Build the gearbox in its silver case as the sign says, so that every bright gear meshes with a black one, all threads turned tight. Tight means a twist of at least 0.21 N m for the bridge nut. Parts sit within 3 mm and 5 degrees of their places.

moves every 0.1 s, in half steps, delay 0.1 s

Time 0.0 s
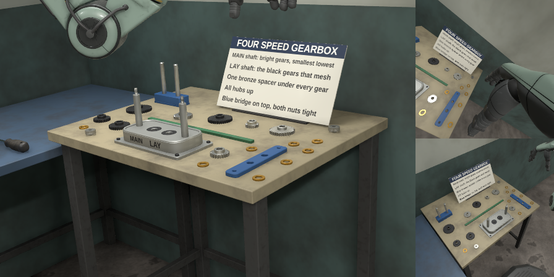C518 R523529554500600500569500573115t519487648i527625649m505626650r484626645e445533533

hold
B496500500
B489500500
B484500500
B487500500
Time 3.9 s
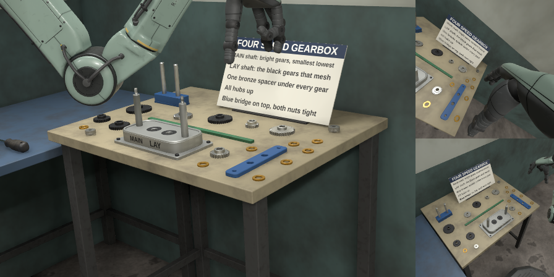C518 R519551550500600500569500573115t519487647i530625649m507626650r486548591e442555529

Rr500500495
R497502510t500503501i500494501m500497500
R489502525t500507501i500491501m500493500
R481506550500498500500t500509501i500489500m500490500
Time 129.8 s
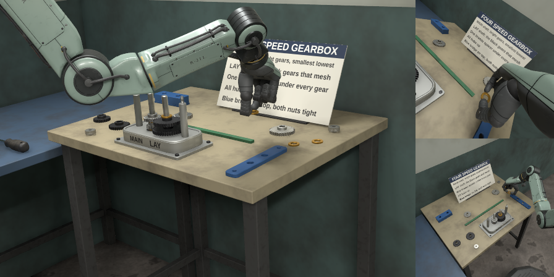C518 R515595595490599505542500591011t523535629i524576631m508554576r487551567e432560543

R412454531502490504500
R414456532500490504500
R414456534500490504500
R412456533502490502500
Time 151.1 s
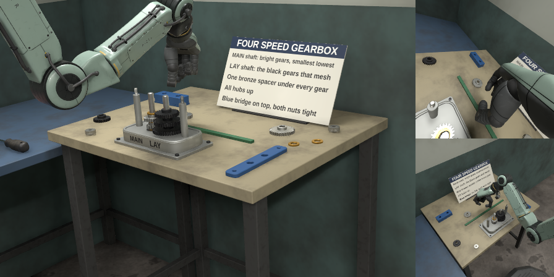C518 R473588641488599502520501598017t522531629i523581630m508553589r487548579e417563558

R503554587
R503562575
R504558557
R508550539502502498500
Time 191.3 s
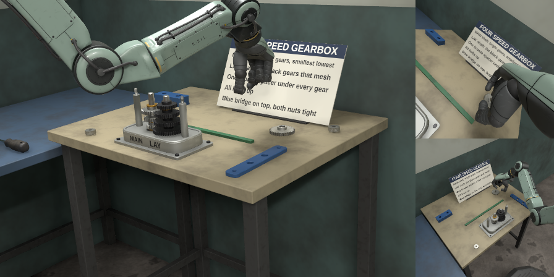C518 R523592614489599505547501588017t522531628i523582630m508553589r487548580e442552553

R571550509502510498500
R561548508500508498500
R547546511
R531542513500502496500
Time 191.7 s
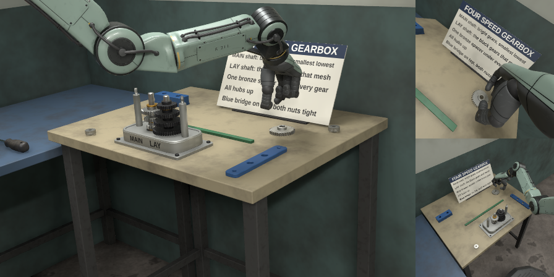C518 R537602615488599506552501585017t522531628i523582630m508553589r487548580e451545555

R521536512500502496500
R511526509
R504514504
hold
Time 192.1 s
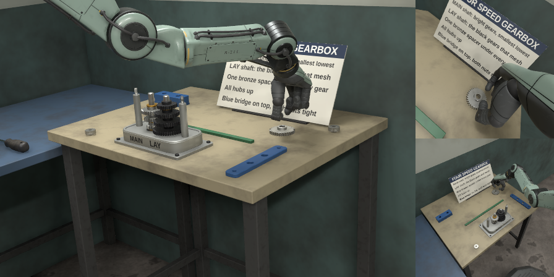C518 R542609618489599507553500585017t522531628i523582630m508553589r487548580e457539557

hold
hold
R495510510
R492522517
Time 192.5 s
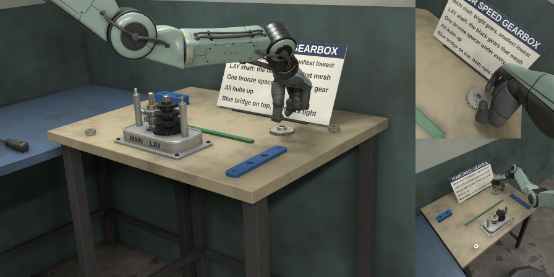C518 R542610618490599507553500585017t522531628i523582630m508553589r487548580e456539558

R492532517
R495534512
R495528506
R498520500
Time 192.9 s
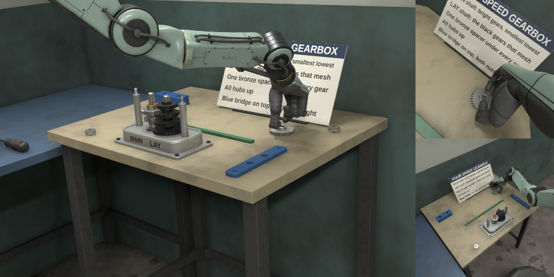C518 R541617621490599507553500585017t522531628i523582630m508553589r487548580e457538560

R500510500
hold
Rt500500501
hold
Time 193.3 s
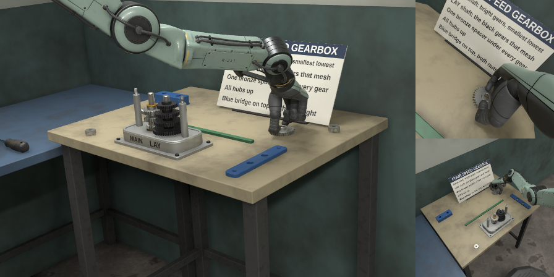C518 R541618621490599507553499585017t522531628i523581630m508553589r487548580e458537560

Rt500501501i500499501
Rt500505501i501495501
Rt500508500i501492500
Rt500510500i501495500
Rt500497500i500498500
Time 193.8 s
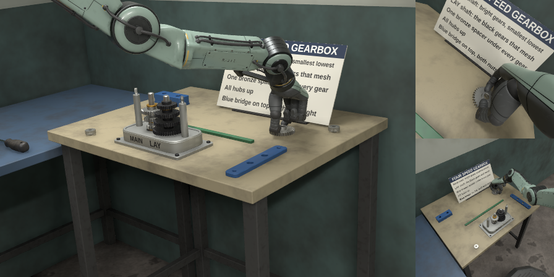C518 R541618621490599507553499585010t523535629i524576631m508553589r487548580e458537560

Rt500501498i501495497m500500499r500500499
Rt501507496i502489495m500499496r500500496
Rt501514494i502486493
Rm500500496r500500496
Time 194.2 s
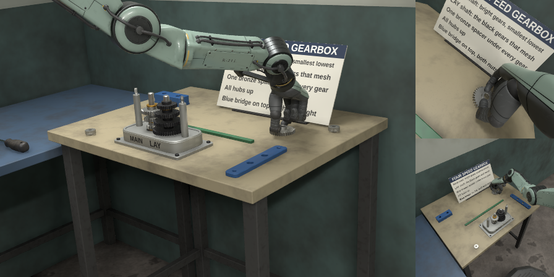C518 R541618621490599507553499585009t523535628i524575630m508552587r487548577e458537560

Rt502515494i503484493m500500496r500500497
Rm500500496r500500497
Rm500500496r500501497
hold
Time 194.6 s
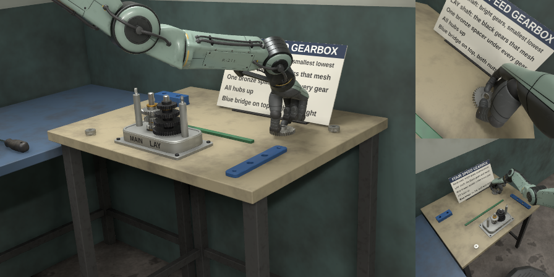C518 R541618621491599507553499585009t523536628i525575631m508552582r487549573e458537560

Rt501515493i502484492m500500496r500501497
R498504500
R498502500m500501497r500501497
R498496498
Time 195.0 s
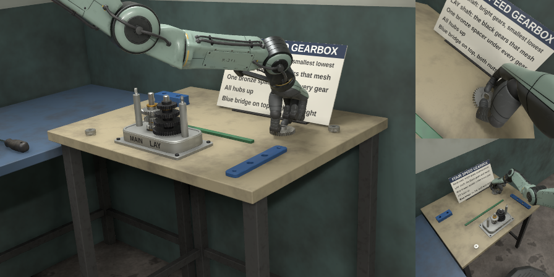C518 R541618621490599507553499585009t523536629i524575631m508552577r487550569e458537560

R498488498
R496472500t501511495i502488494m500501499r500502499
R486458501t501512494i502487493
R468454499500496500500t501508496i502491495m500501499
